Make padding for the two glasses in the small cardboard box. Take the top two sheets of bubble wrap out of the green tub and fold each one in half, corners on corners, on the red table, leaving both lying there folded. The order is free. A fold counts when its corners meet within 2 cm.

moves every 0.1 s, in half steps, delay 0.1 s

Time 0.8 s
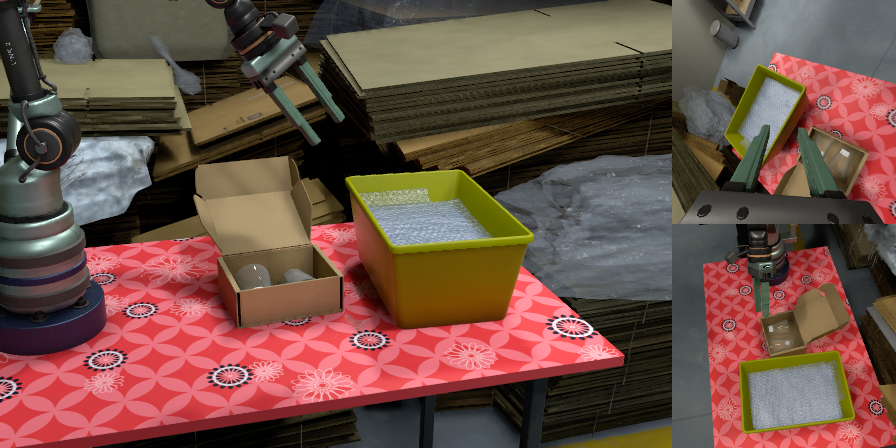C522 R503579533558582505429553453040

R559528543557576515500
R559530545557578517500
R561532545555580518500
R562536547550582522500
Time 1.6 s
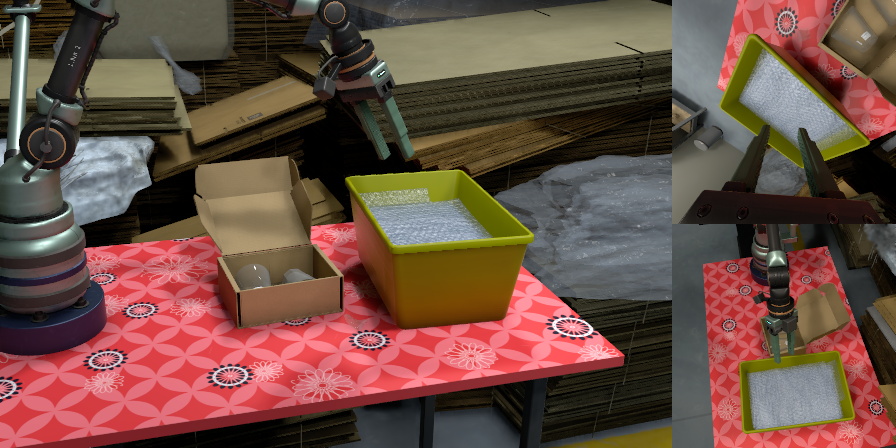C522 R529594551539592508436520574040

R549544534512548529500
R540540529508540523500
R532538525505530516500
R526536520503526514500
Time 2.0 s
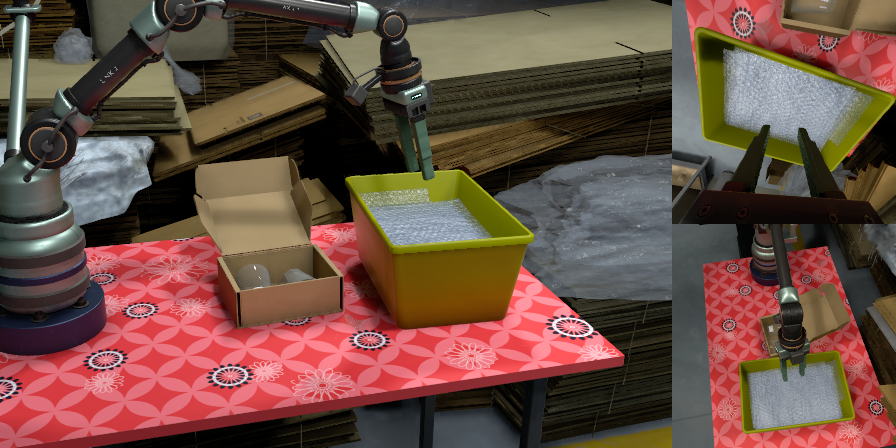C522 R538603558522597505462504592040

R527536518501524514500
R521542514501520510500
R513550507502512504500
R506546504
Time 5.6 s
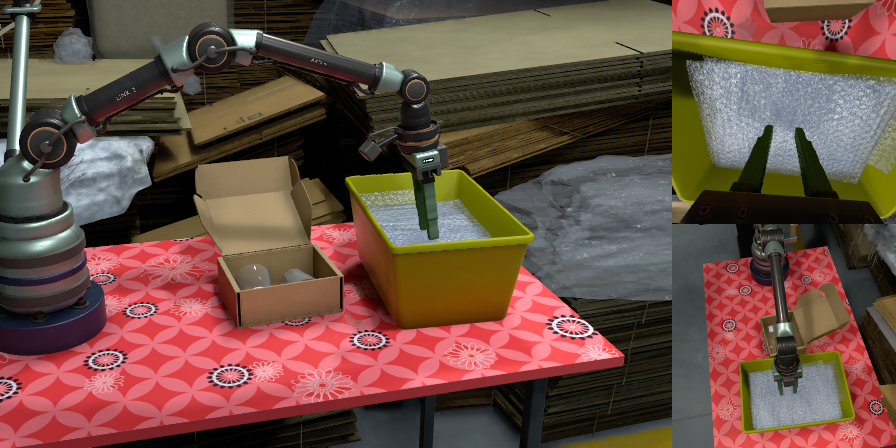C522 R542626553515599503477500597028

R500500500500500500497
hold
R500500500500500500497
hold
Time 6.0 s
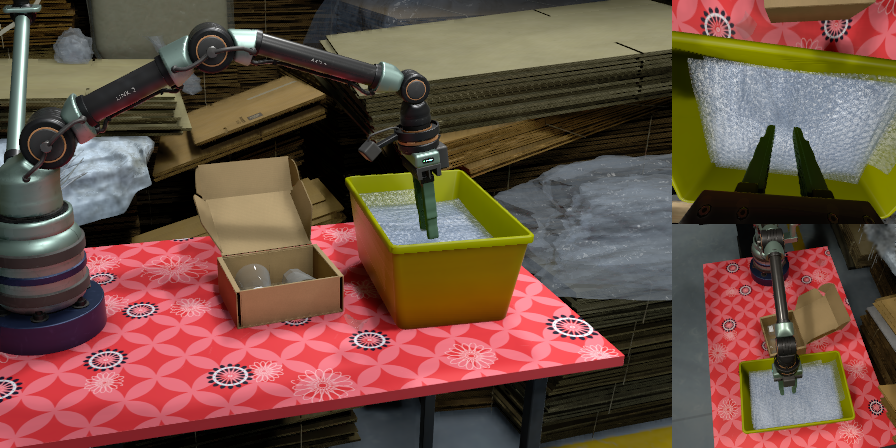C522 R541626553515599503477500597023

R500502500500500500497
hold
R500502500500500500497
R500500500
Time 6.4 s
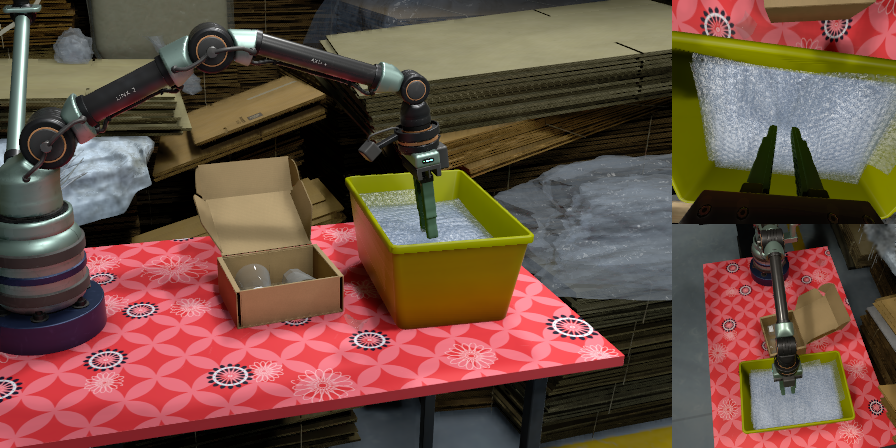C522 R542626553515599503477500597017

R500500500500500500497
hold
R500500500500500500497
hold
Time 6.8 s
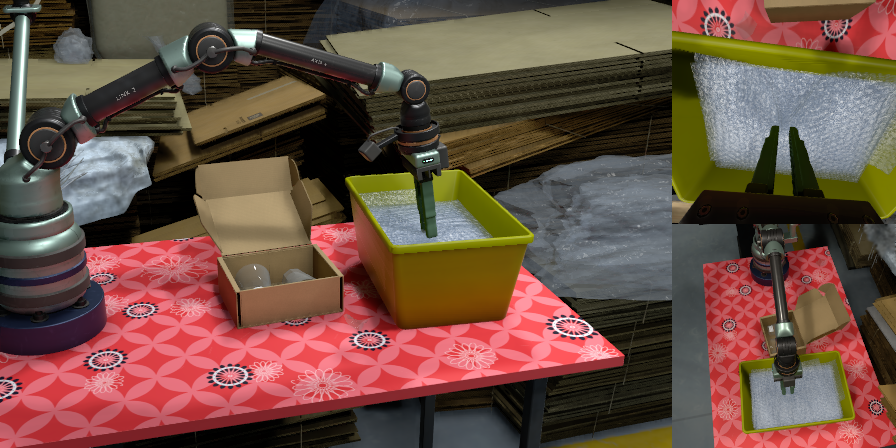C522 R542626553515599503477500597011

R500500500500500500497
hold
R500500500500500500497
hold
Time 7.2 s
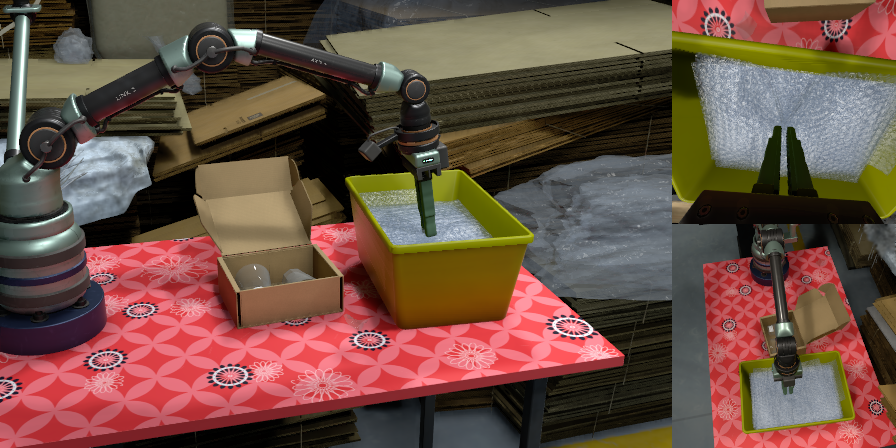C522 R542626553515599503477500597007

R500502500
hold
hold
R500500500500500500508
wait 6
R498472498
R496440496
R495410492500498498500
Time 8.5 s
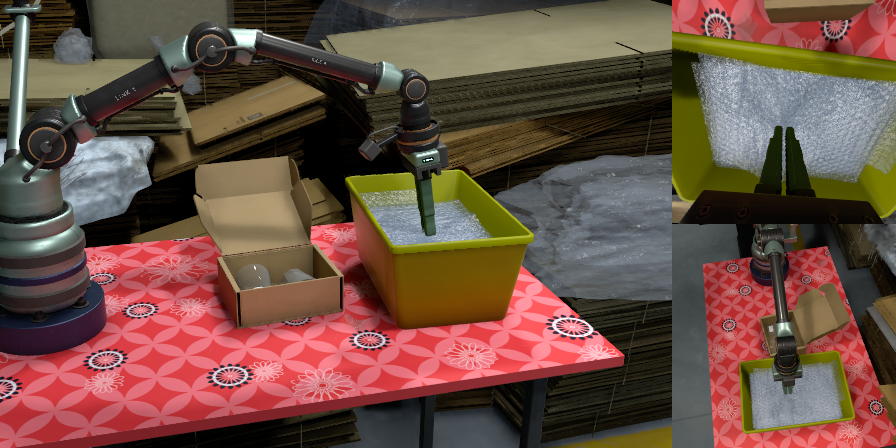C522 R541625553515599503477500597004

R493394489
R491386489500498498500
R487386485500498498500
R480392474498494496500
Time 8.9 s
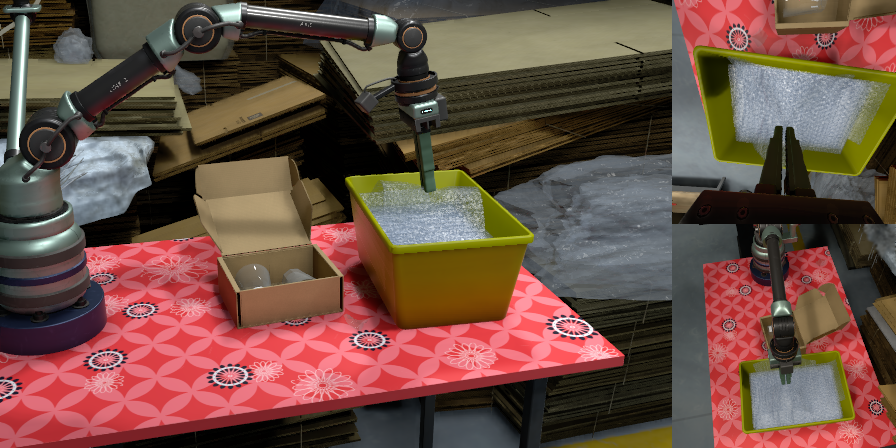C522 R540607552516599503476501597004

R473398462498492494500
R460418443497488492500
R448438428495484488500
R439460415493482485500
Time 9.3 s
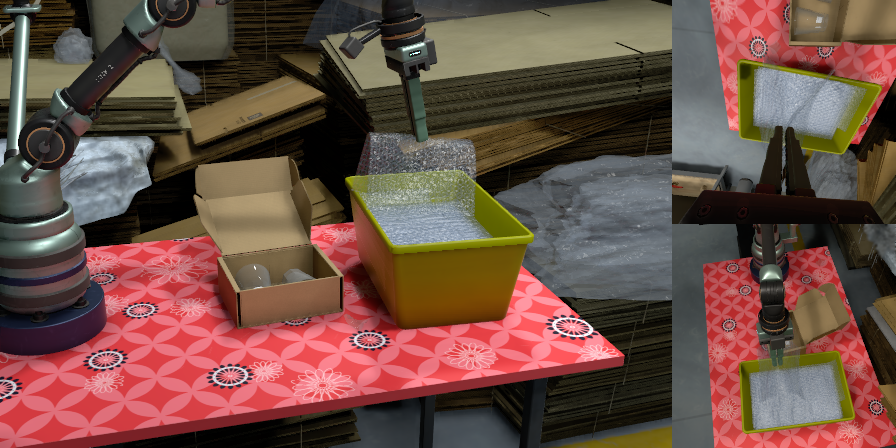C522 R535583544521598503471503596004

R435476411491482485500
R433486406489482485500
R433488404487482485500
R431488402485486487500
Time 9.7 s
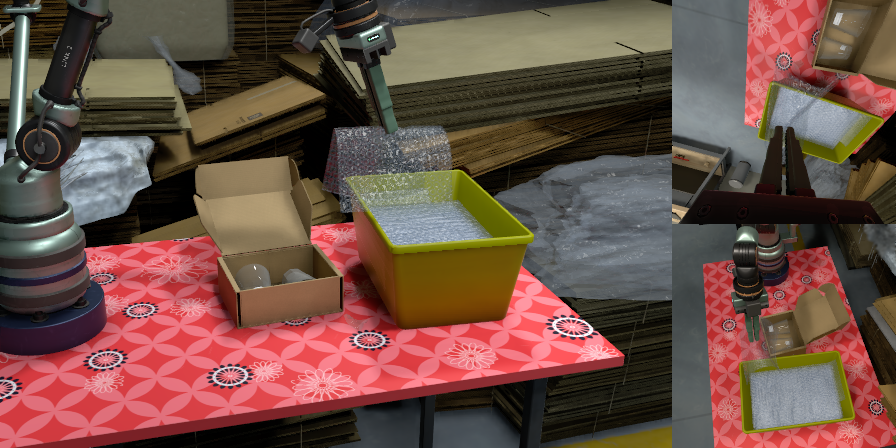C522 R521577526532595501460513591004

R432490400485488489500
R432494400483492489500
R430498400483496491500
R430500398483500491500
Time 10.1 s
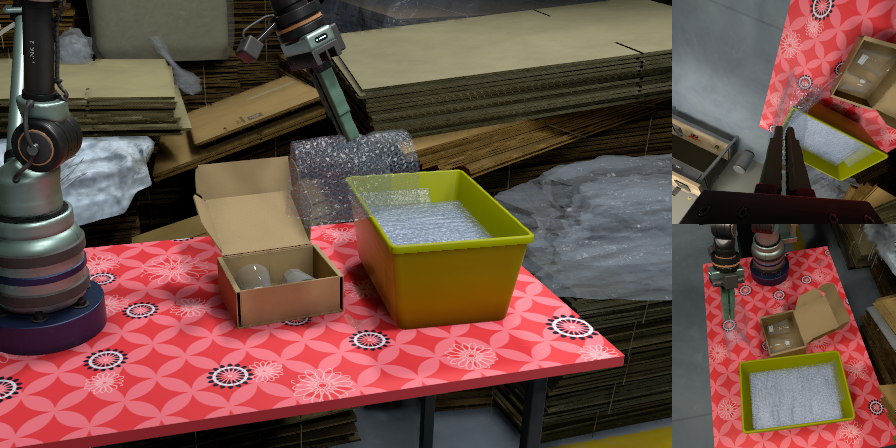C522 R507575508542591495453526584004

R430504396483504493500
R430510396484506495500
R428514396484510497500
R428516394486514499500
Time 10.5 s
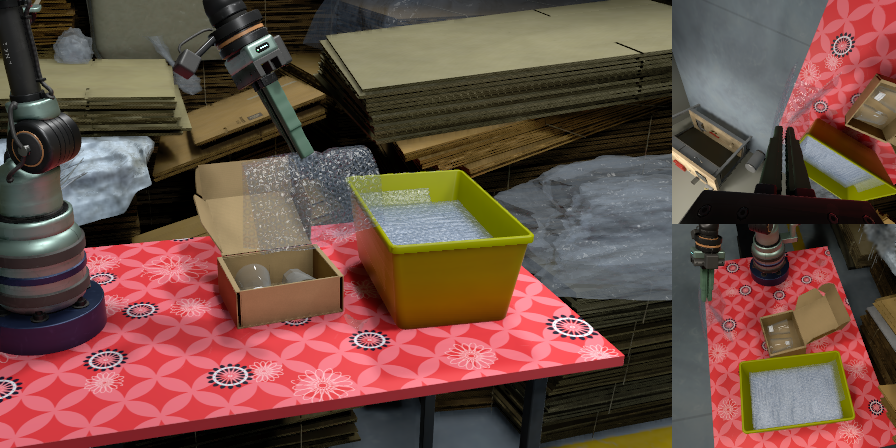C522 R493575488547587484456539581004

R428520394486516499500
R430530398486516499500
R431542402486516499500
R441562415488514501500
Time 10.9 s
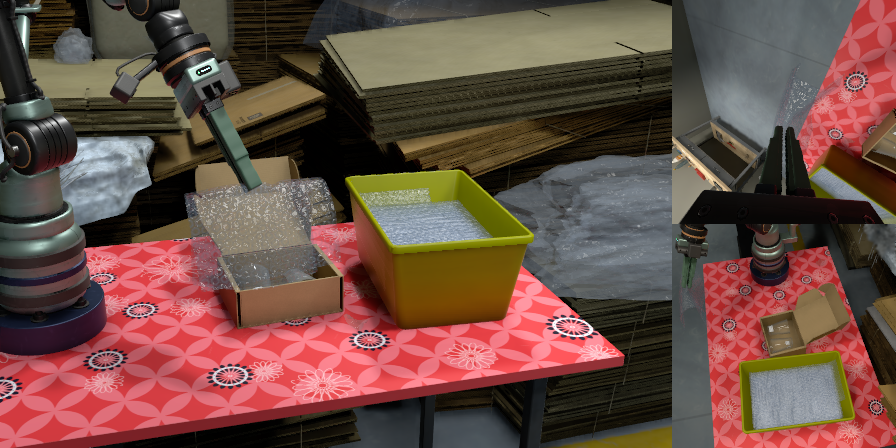C522 R479580469546584471465548581004

R451582430490512501500
R466602451494508502500
R480612470496506502500
R491616485
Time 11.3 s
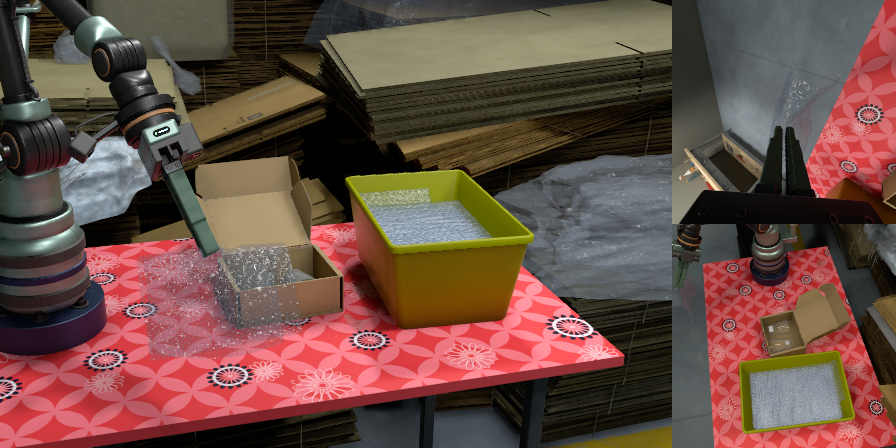C522 R469596456543581461471553580004

R496616496
R498616506504502502500
R495610516508502505500
R487582537517502511500
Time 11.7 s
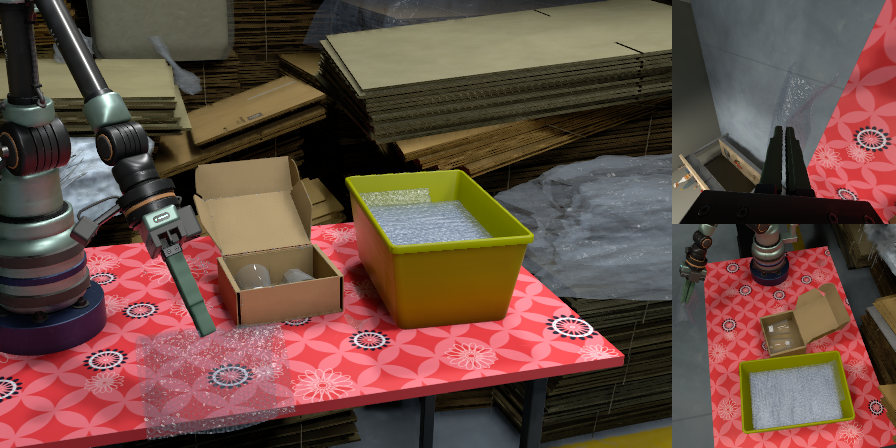C522 R467620454542582461472553580004

R479552559525504516500
R479528567526504520500
R479520569526504520500
R478516573524504520500
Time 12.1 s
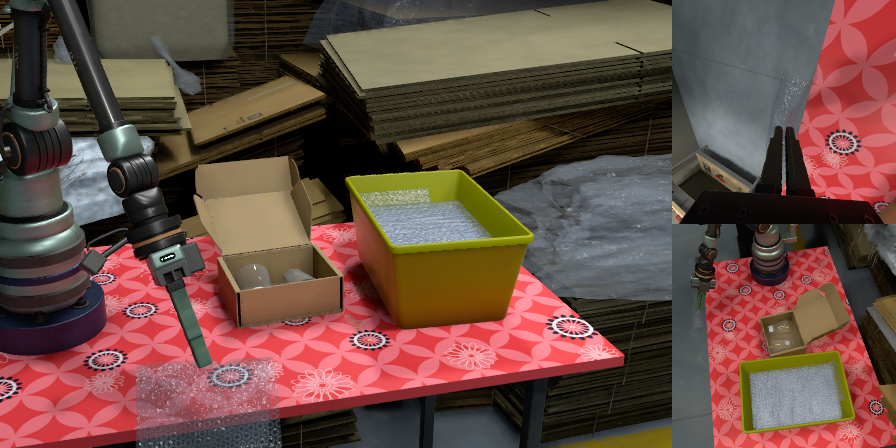C522 R464632464533591473469537588004

R476514576524504522500
R476514576522504522500
R478514573520504522500
R479516569516504521500
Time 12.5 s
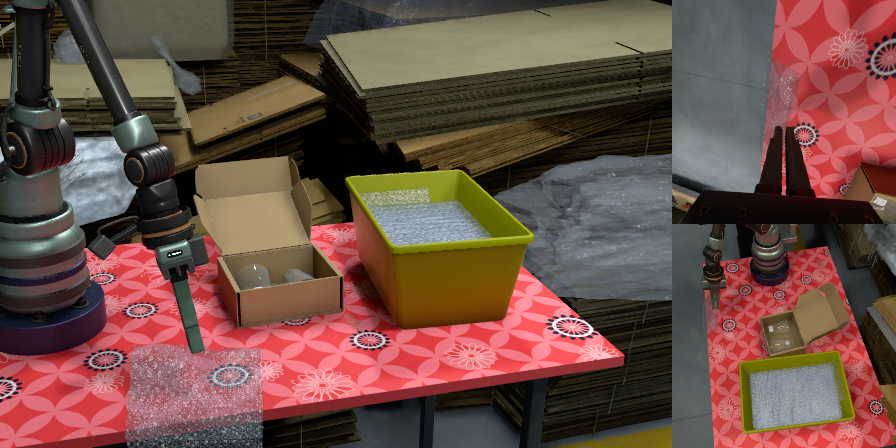C522 R459635479518598488468517593004

R481514563514502521500
R481514561513502519500
R481516559509500519500
R482522551507500515500
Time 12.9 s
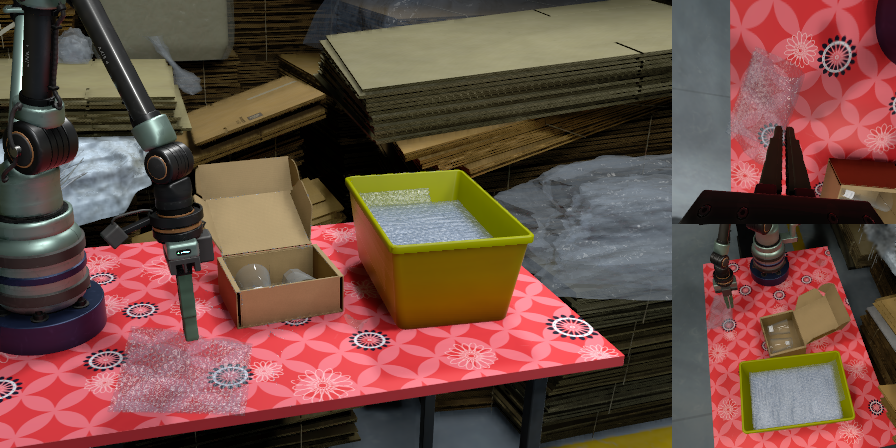C522 R454638492503600498468503595004

R487526539505500510500
R490528525502500506500
R493524515
R498514506500500502500
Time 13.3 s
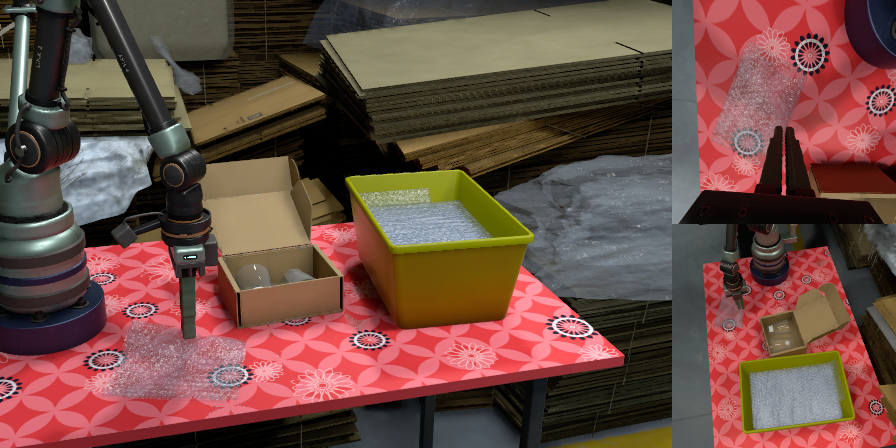C522 R451643501495600502469497595004

hold
R500500498500500500500
R500500500
hold
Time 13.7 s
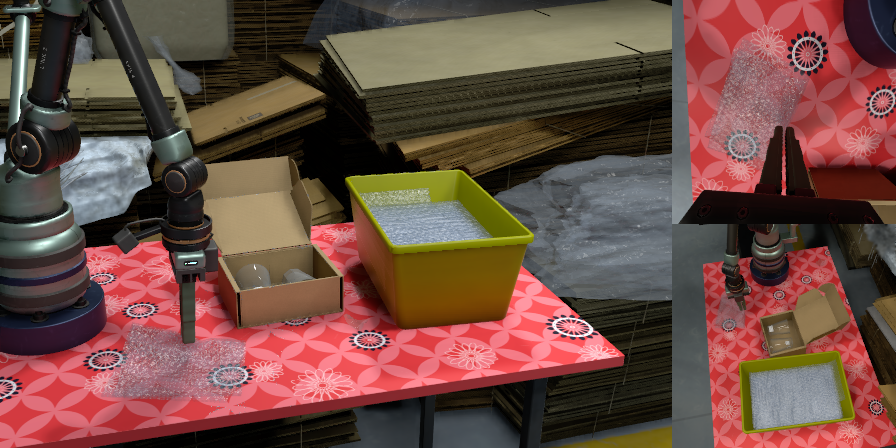C522 R451645501494600502468496595004

hold
hold
R498500502500498502522
R498502506
R497502508502498502500
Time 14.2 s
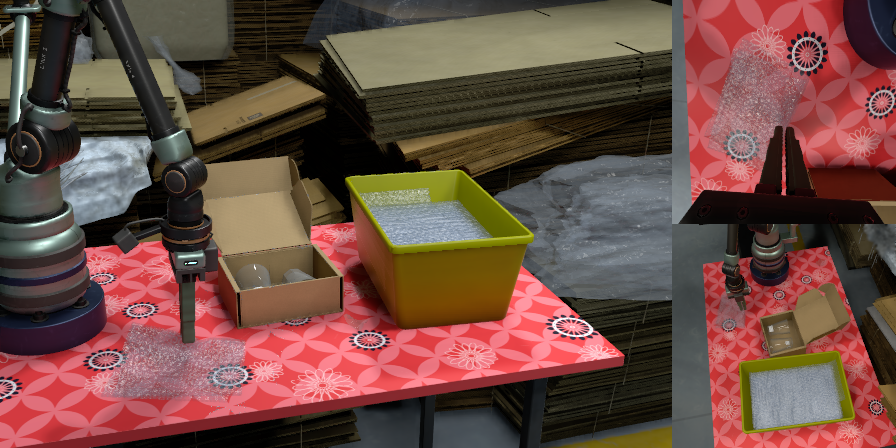C522 R451645502494600502468496595004

R497502508502496502500
R497502508502496502500
R497504510502496504500
R497504510
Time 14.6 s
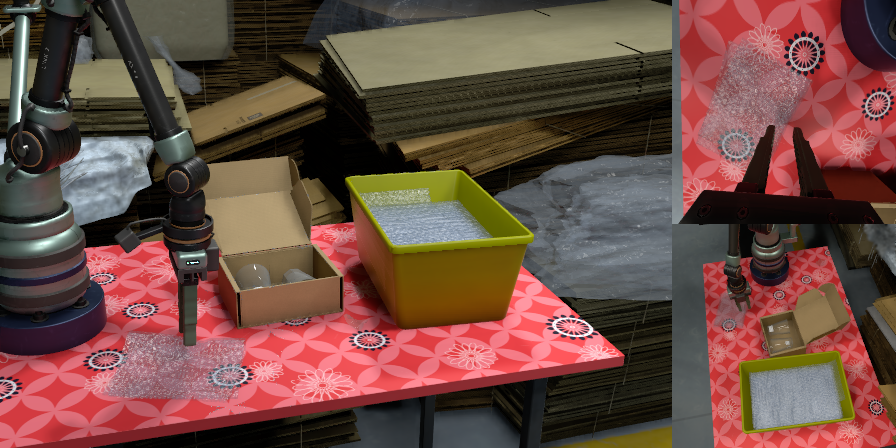C522 R450646504492600503466495594026

R497502510500496502500
R495502508
R497502508500496502500
R497496508502496504500
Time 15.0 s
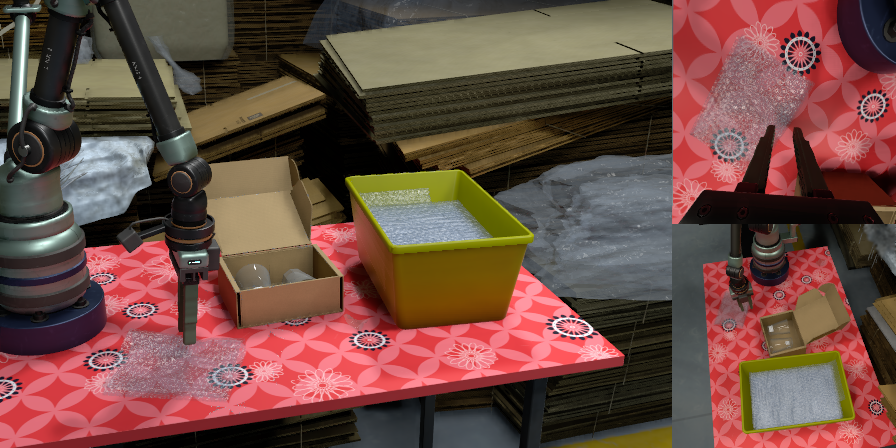C522 R450646505491600503464494593026

R497490508
R500484504
R500478500
R502468498
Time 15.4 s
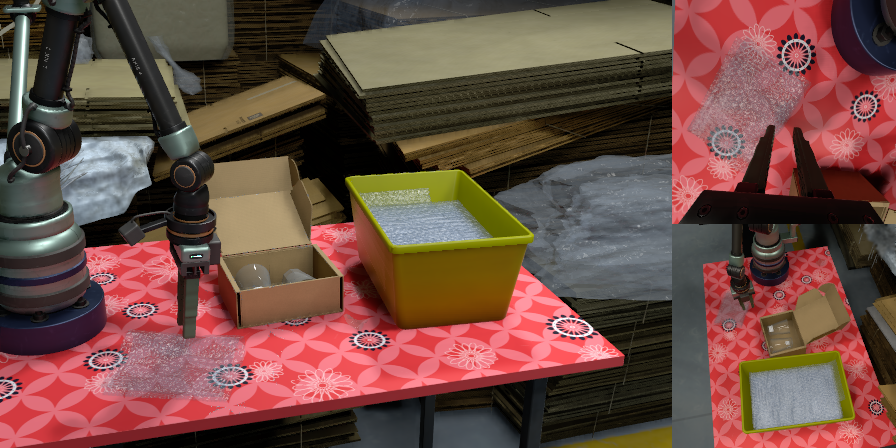C522 R449644507489599503462493592026

R502458496
R503438492500502500500
R503420488500504500500
R503406484500506502500
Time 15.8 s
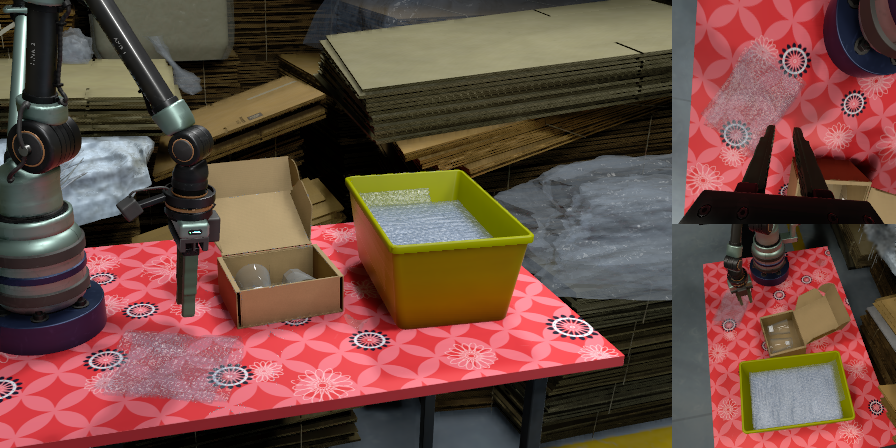C522 R450633506489599503463493593026

R503402482502508504500
R503412482502508504500
R503430486
R502460494500502502500
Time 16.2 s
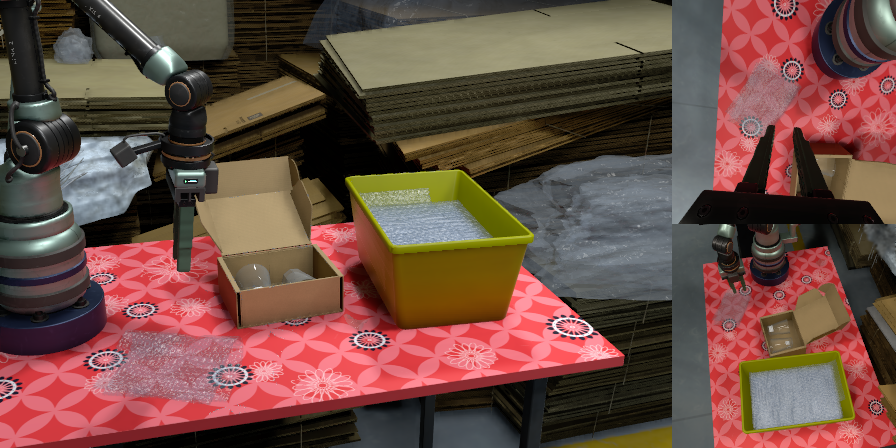C522 R451615502488599504468492594026

hold
hold
hold
hold
R488520501500510504474
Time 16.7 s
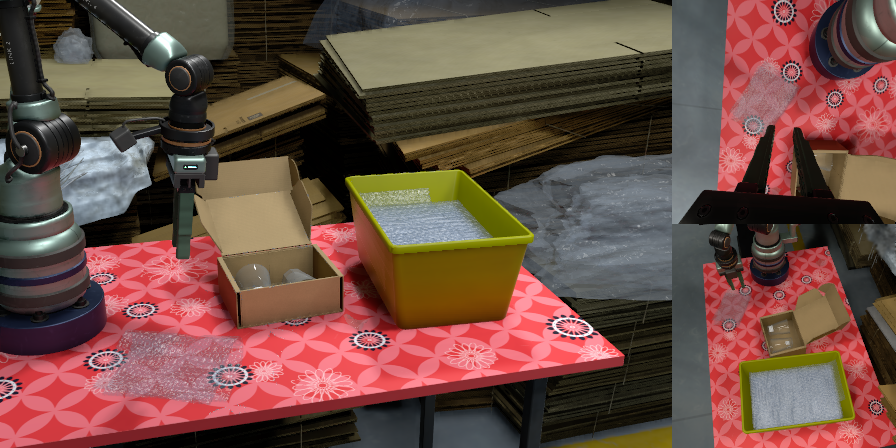C522 R451612502487599505468491594026

R474540502501518510500
R462560503501526514500
R456570505501532516500
R453574506501536518500
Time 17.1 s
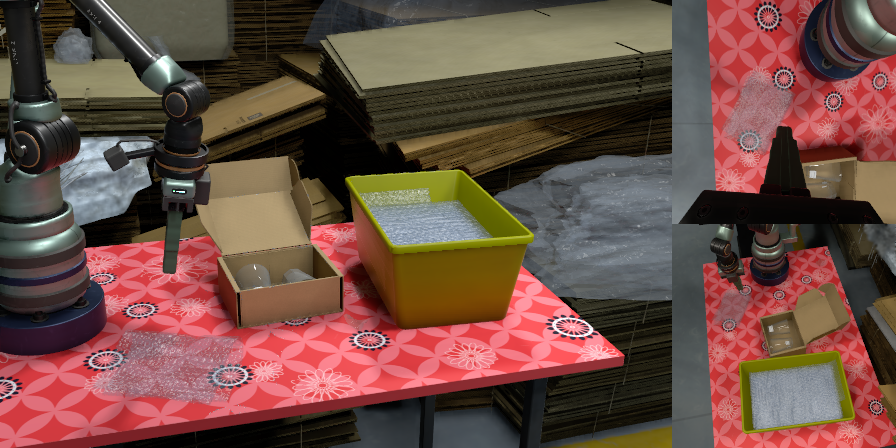C522 R445621502481598508483489598000

R453572506501534518500
R459572507499530516500
R465570505499526514500
R480558504499518508500
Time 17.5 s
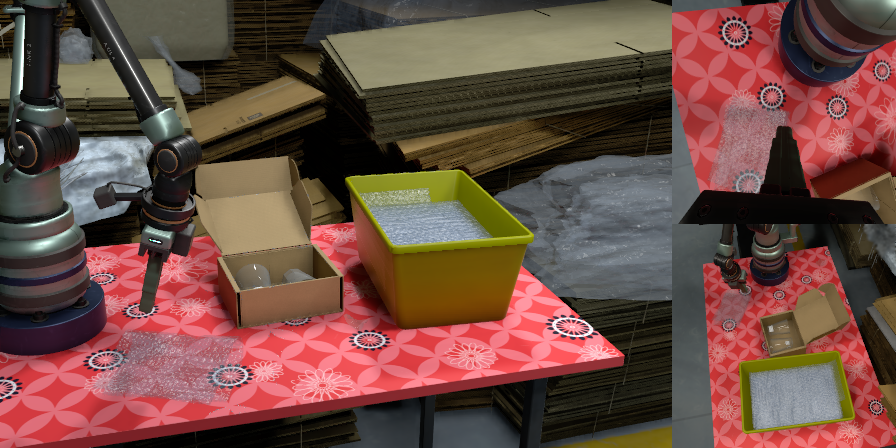C522 R436636503471595513507488599000

R492546501498508502500
R498534498498502496500
R500528494
R503520488500500496500
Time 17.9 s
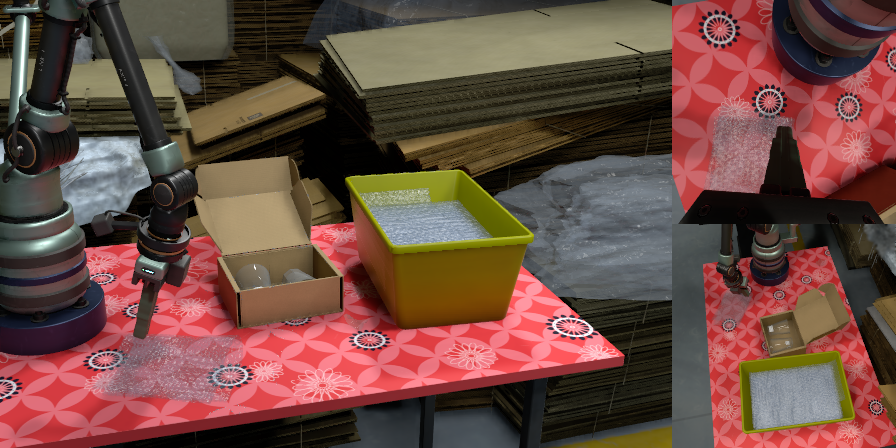C522 R434645503471595514513489599000

R503514484500500494500
R503510482499500492500
R501512482498502494500
R503516486498500494500
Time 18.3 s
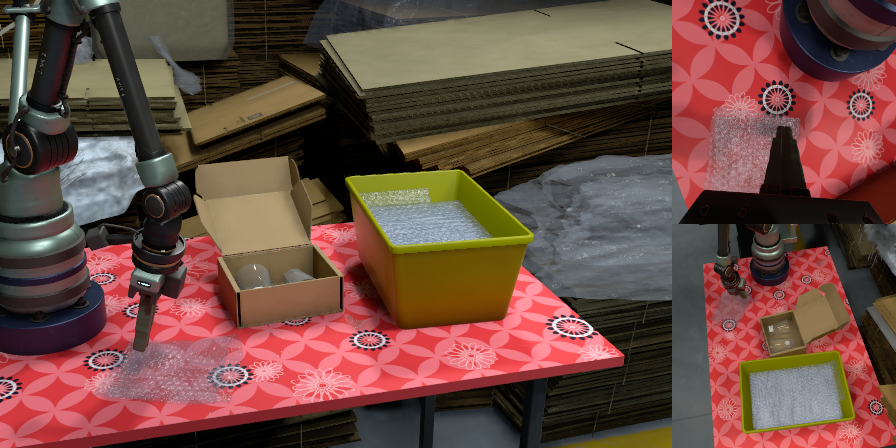C522 R434648500475596514513489599000

R503518492498500496500
R500510496
R500498498
R500484500
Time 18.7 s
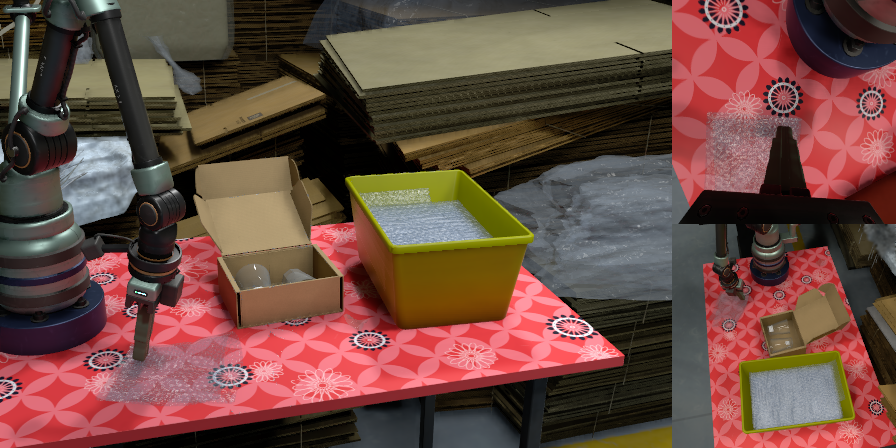C522 R434650498477596514513489598000

R500466502502500502500
R500456502502500504500
R502454500
R510446501500498500500
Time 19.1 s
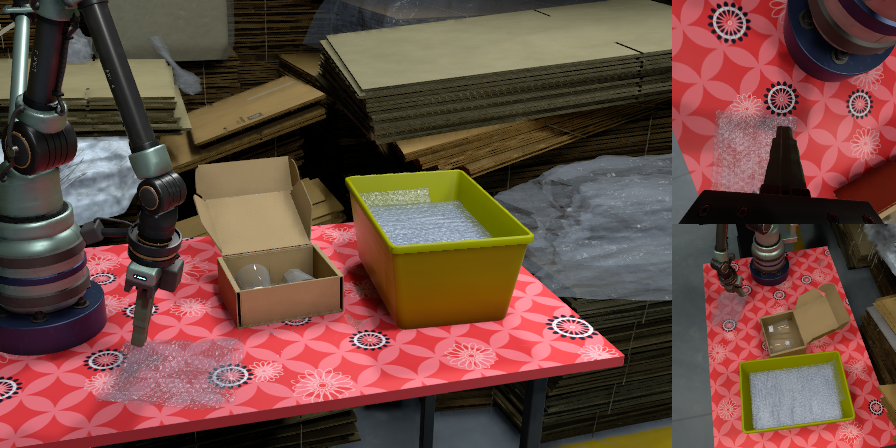C522 R434643498475596515514488598000

R520434504496498496500
R542422505491500491500
R558418507489500485500
R560424507489502485500
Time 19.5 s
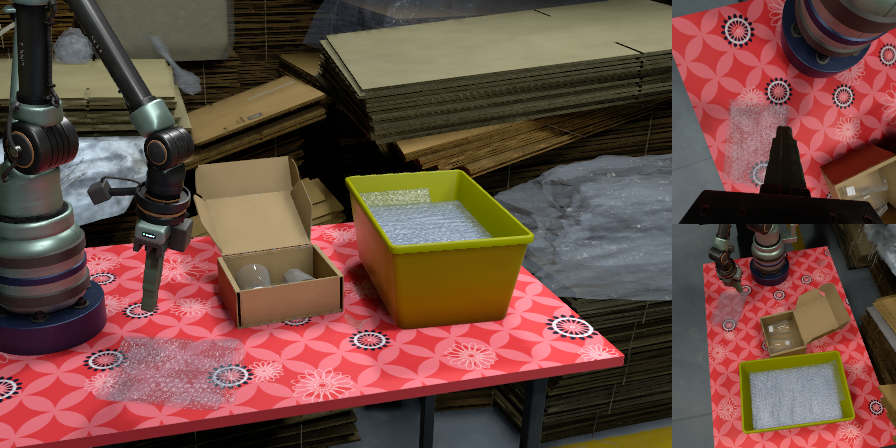C522 R441629499480597510513492599000

R548440506491502487500
R526466502
R508488499
hold
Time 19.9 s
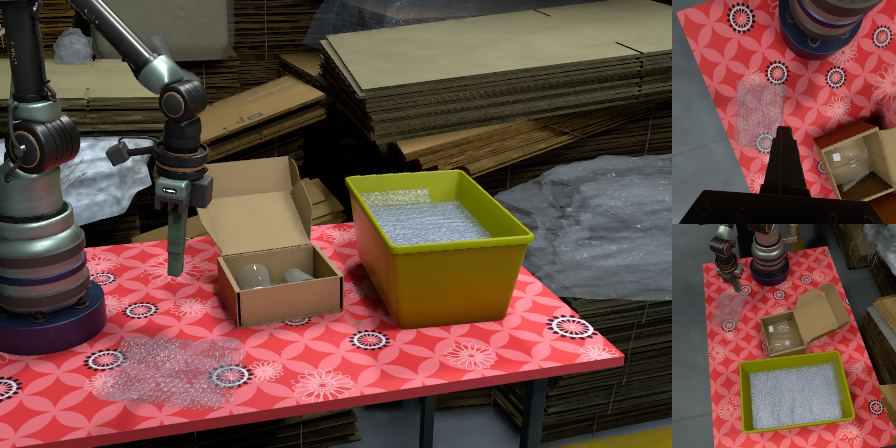C522 R449619500487599505513496599000

hold
hold
R517520493498500496531
R535540489497500492500
R551560484495500488500
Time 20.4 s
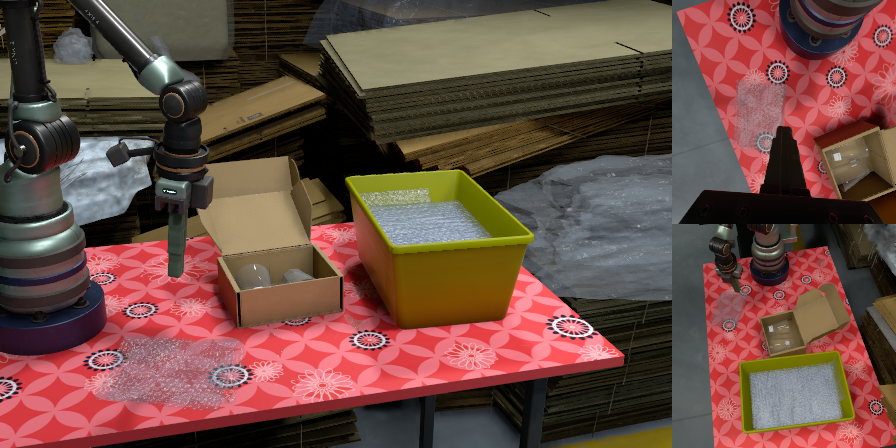C522 R450620500488599505513497599006

R562572481493502483500
R556576482493502485500
R541572487495500488500
R525562494
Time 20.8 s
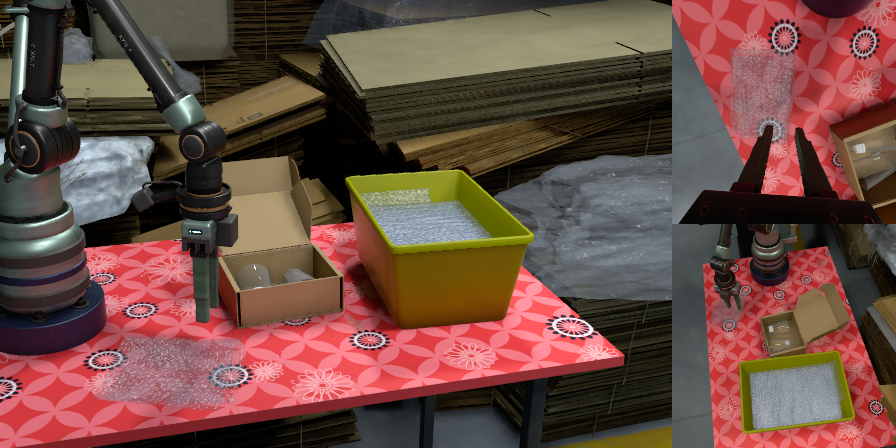C522 R461634496497600501514499599031

R510552497
R502540498
R500534500
R500528500
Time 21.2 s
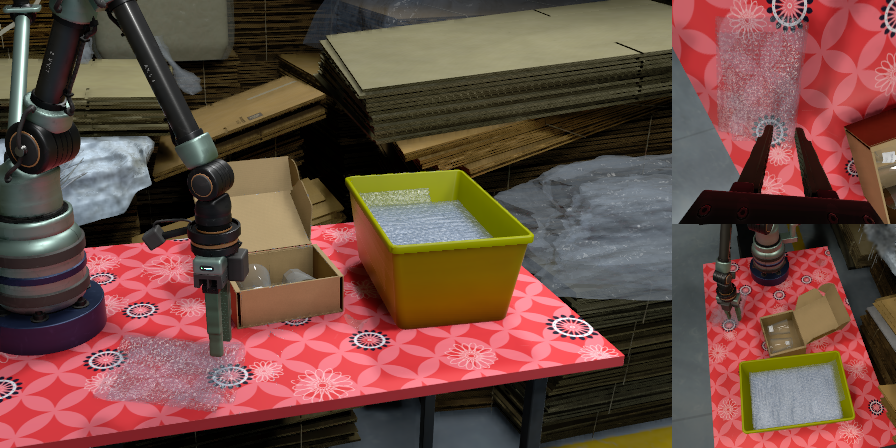C522 R464646495500600500513500599031

R500522500
R500512500
hold
hold
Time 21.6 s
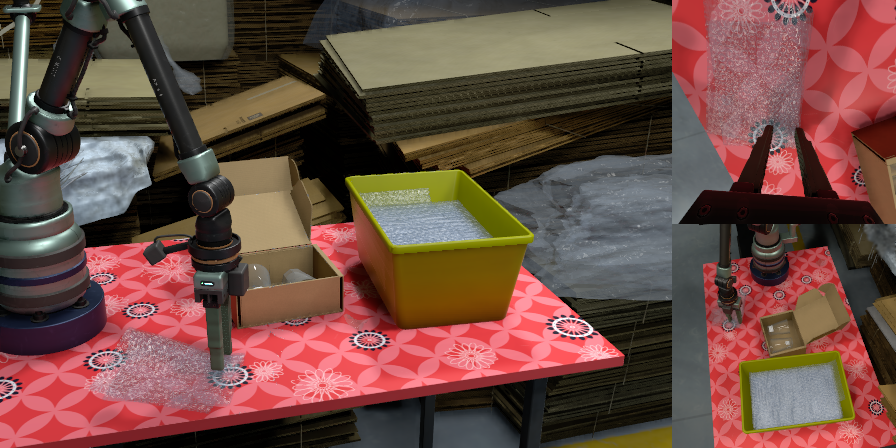C522 R464650495500600500513500599031

hold
R500500500500500500497
R500500500500500500508
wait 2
R500500500500500500497
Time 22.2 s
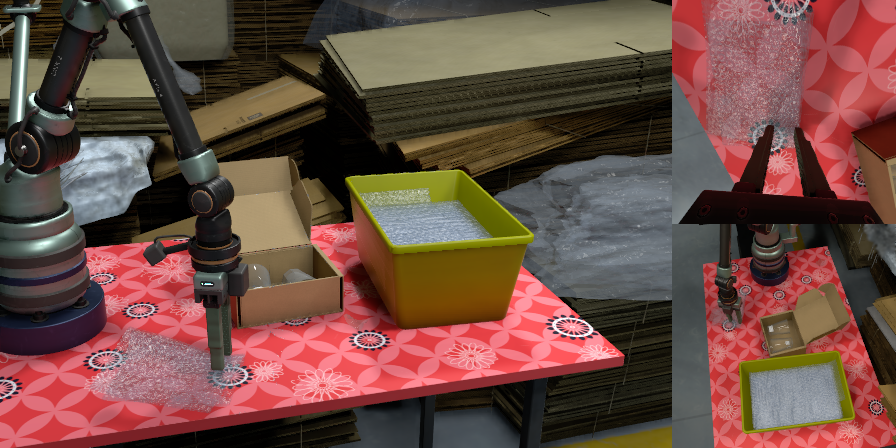C522 R464650495500600500513500599029

hold
hold
R500500500500500500508
R500500500500500500497
hold
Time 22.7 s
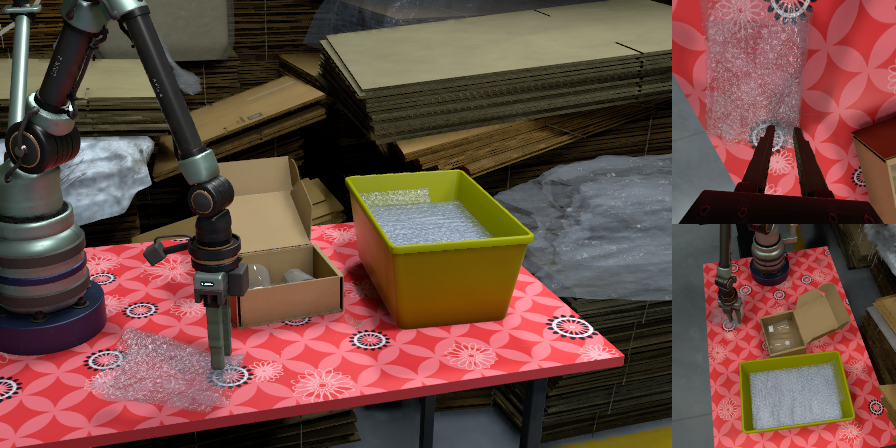C522 R464650495500600500513500599026

hold
R500500500500500500497
hold
R500500500500500500497
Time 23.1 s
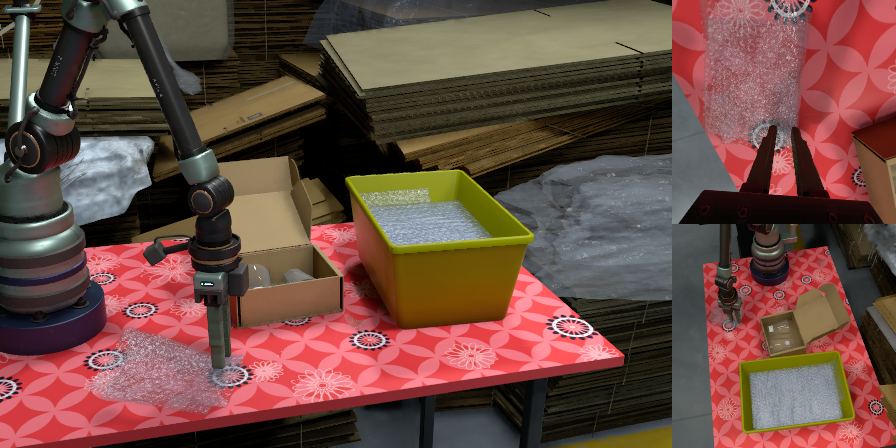C522 R464650495500600500513500599020

hold
R500500500500500500497
hold
R500500500500500500497
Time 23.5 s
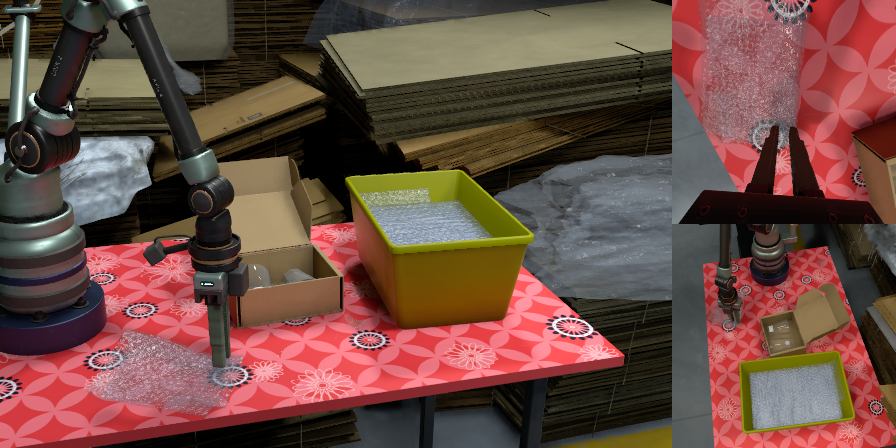C522 R464650495500600500513500599014

hold
R500500500500500500497
hold
R500500500500500500497
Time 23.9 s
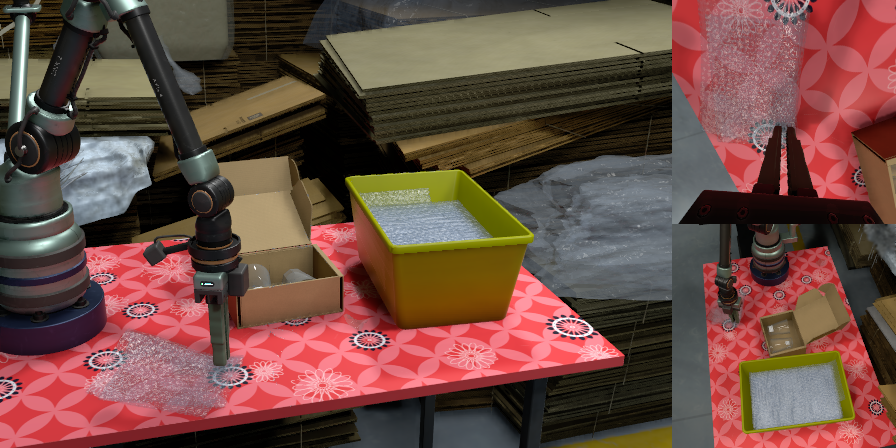C522 R464650495500600500513500599006

hold
hold
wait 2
R502498506
R503496512
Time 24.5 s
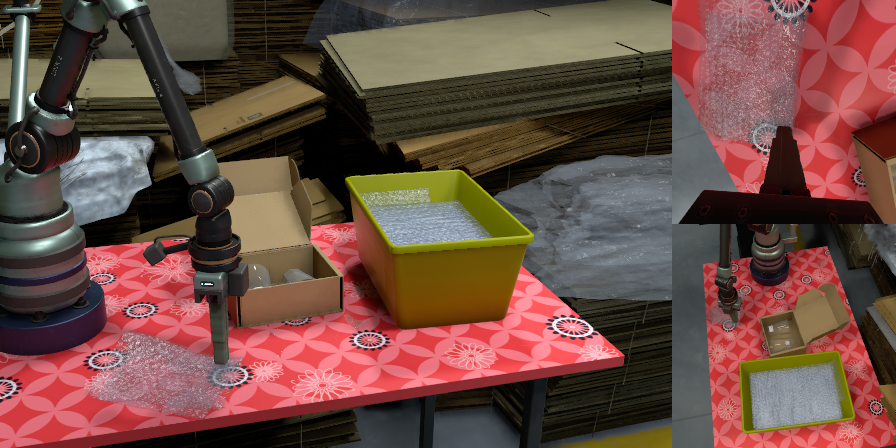C522 R464650495500600500513500599000

R503496516
R501498516
R501500516
R503500516
